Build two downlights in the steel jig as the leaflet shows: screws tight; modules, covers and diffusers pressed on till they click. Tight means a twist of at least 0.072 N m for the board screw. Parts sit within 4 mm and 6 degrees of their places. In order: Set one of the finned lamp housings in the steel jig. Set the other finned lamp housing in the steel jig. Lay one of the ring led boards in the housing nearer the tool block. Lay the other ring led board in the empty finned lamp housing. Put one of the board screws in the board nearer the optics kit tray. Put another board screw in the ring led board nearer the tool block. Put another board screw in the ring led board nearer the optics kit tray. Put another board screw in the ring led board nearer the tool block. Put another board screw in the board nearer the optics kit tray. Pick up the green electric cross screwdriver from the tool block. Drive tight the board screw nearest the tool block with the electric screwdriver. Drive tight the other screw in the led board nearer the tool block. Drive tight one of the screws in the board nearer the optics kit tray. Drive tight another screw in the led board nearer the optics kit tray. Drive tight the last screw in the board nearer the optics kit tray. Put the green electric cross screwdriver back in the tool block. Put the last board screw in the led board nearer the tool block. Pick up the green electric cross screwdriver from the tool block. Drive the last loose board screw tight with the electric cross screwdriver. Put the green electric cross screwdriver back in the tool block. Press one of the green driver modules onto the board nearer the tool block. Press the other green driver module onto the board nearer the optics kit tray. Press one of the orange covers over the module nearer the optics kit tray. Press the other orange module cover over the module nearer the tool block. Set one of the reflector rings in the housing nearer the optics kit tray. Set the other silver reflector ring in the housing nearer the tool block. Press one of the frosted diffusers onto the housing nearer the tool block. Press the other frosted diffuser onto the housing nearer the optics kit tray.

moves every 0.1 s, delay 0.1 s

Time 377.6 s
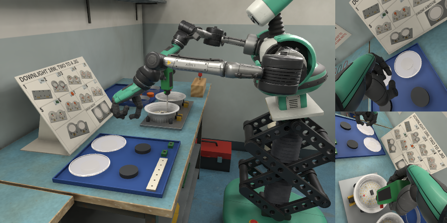C521 R500564516501600498411500454033t497521622i522564624m505573624r488568621l473568609e560529603 L466580439500600500600500493004t517467606i518439608m507457574r490460566l479461560e569535406

R499508501500492499500t531549479
R499508501501486499500
R499508501501484499500
R500507500500484499500
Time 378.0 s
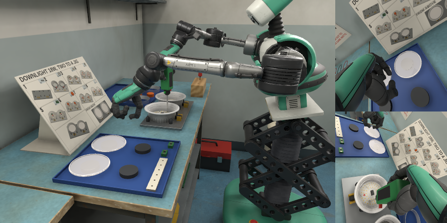C521 R500563516501600498416500445035t501520623i521566624m504573624r487566621l473568609e561530604 L466580440500600500600500493004t517467606i518439608m507457574r490460566l479461560e569535406

R500507500500485499500t524549477i499479492r501495499
R500507500500484500500
R500507499500484500500t520548478i499475491m500483495
R501506500500484500500
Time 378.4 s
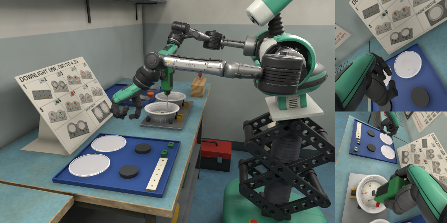C521 R500563516502600499436500424036t513521624i521570625m503573624r487563620l473568609e560534604 L465580440500600500600500493004t517467606i518439608m507457574r490460566l479461560e569535406

R501505500500483499500r501499500e499506497
R501505500500483499500t512546479i499472490r500501501e498505495
R501505500500483500500i500471490m501485495r500504501e497506493
R501504501500487500500t507544480r500506502e498506495
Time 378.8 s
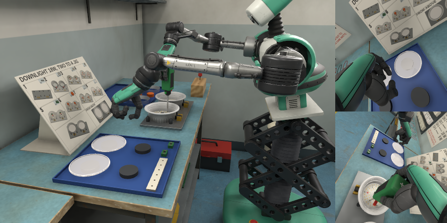C521 R500563516503600499457501410034t523523624i519573625m502571625r488560620l473568609e559536602 L465580439500600500600500493004t517467606i518439608m507457574r490460566l479461560e569535406

Re499503498
Rt500542481r500501500
Rm501488496r500495498
Rt498542482
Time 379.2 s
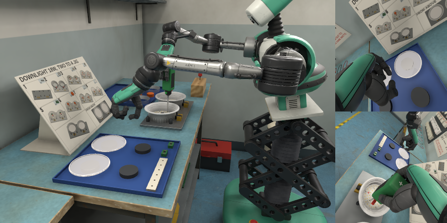C521 R501563516502600499469500405033t528524623i520573625m502570624r488566622l473568609e558537600 L465580439500600500600500493004t517467606i518439608m507457574r490460566l479461560e569535406

R500504501501498499500
R500502501501494499500t496543481m502487495r501500500
R500502500500493500500
R500502501500496500500t494543481
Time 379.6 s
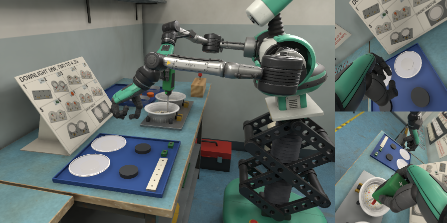C521 R501563516502600500472501404033t527523624i520573625m503570624r488562620l473568609e558537599 L465580439500600500600500493004t517467606i518439608m507457574r490460566l479461560e569535406

R501502501
Rt494543481r500498500
hold
R500501500500502499500t495543481r500496499
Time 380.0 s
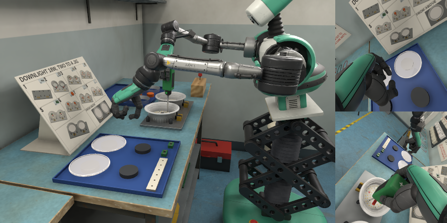C521 R501563516502600500476501403034t524523624i520573625m504571624r488564621l473568609e558537599 L465580440500600500600500493004t517467606i518439608m507457574r490460566l479461560e569535406

R500500500500504499500t495543481r501498499
R500499500500505500500
hold
R500498500500502500500t498544481r501494498
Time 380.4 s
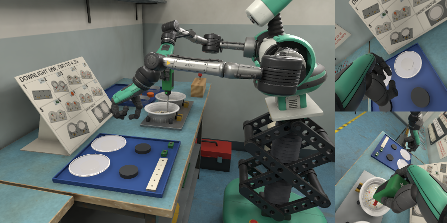C521 R501563516503600500472501404035t519523624i520573625m504572625r488565621l473568609e558537599 L465580439500600500600500493004t517467606i518439608m507457574r490460566l479461560e569535406

R500497500
R500496500
R500495500
R501494500
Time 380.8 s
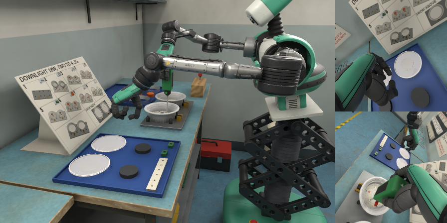C521 R501563516503600500469501405036t515522624i521572625m504573625r488566621l473568609e558537599 L465580439500600500600500493004t517467606i518439608m507457574r490460566l479461560e569535406

hold
R501497500500501500500
hold
hold
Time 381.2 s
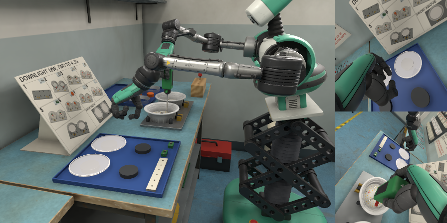C521 R501561516503600500469501405036t514521625i521571625m504573625r488566621l473568609e558536599 L465580439500600500600500493004t517467606i518439608m507457574r490460566l479461560e569535406

hold
R498494501500502500500
R496490501500505500500
R492491499500510501500
R490496498499514501500
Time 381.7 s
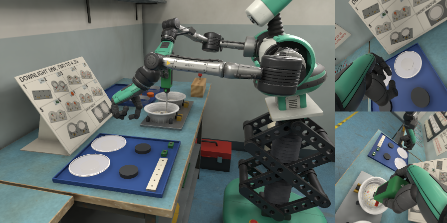C521 R500560517503600500466501406036t514521624i521571625m504573625r488566621l473568609e558535599 L465580439500600500600500493004t517467606i518439608m507457574r490460566l479461560e569535406

R488499498499517500500
R487498498499519500500e501491499
R487498497500520501500t503545480i499473491r501493498e502489499
R487498497500520501500e500490495
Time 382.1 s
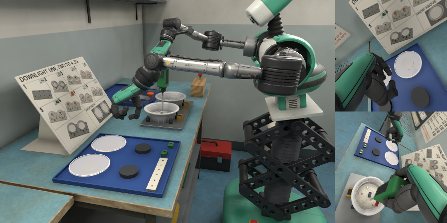C521 R494559516503600498445500417036t514521625i521571625m504573625r488566621l473568609e558533598 L465580440500600500600500493004t517467606i518439608m507457574r490460566l479461560e569535406

R487498497499520501500e500492495
R487498498499519501500e500490494
R487498498499519501500e499492492
R488498498500518501500e499493490
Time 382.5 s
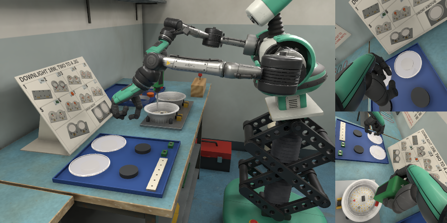C521 R489559514501600497423499436036t514521624i521571625m504573625r488565621l473568609e558529596 L465580439500600500600500493004t517467606i518439608m507457574r490460566l479461560e569535406

R491498498500515501500t504546480i499473490m500484495e499495491
R493497499500511501500e500494493
R497499499500506500500
R499499500
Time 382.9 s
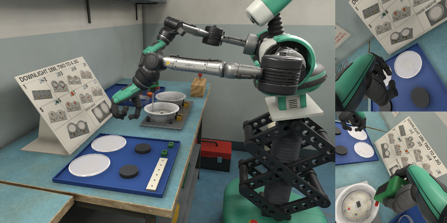C521 R484559513500600496411498454036t514521624i521571625m504573625r488565621l473568609e558526593 L465580439500600500600500493004t517467606i518439608m507457574r490460566l479461560e569535406

hold
hold
R504499498
R507499497
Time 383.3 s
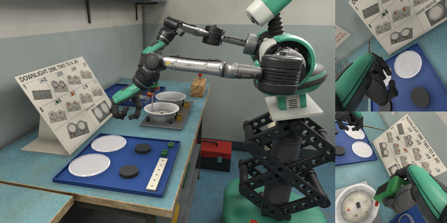C521 R484559513500600497410498456036t514521624i521571625m504573625r488565621l473568609e558526592 L465580439500600500600500493004t517467606i518439608m507457574r490460566l479461560e569535406

R507500497
R504501498
R502502499t505546480r501492497
R501502499
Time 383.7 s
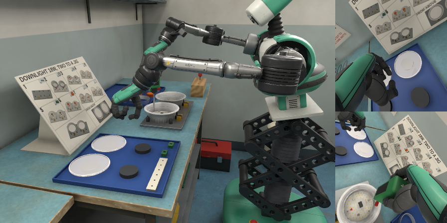C521 R486560512500600497410498456036t514521624i521571625m504573625r488565621l473568609e558526593 L465580439500600500600500493004t517467606i518439608m507457574r490460566l479461560e569535406

R500501500
R500501500
hold
R501501500
